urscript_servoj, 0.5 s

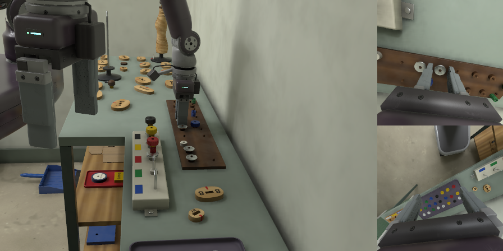R joints 5 -6 21 113 0 52 -5, 353 -215 264, 0 0 -100, 0 100 0, 94. L joints 37 33 33 92 -1 22 -17, 362 414 26, -1 0 -100, -33 94 0, 37. Torso joints 682. Base. Camera 572 -602 442, -17 91 -39, 98 20 5
servoj([0.0914, -0.0991, 0.3609, 1.9724, 0.0005, 0.9083, -0.0917]) # right
rq_move(0) # right
servoj([0.6386, 0.5799, 0.5776, 1.6130, -0.0115, 0.3764, -0.2910]) # left
rq_move(155) # left
set_torso([0.682])
set_base([0.000, 0.000, 0.0000])

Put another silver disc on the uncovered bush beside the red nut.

servoj([0.6400, 0.5820, 0.5781, 1.6116, -0.0120, 0.3759, -0.2921]) # left
rq_move(190) # left
set_base([0.000, 0.000, -0.0001])
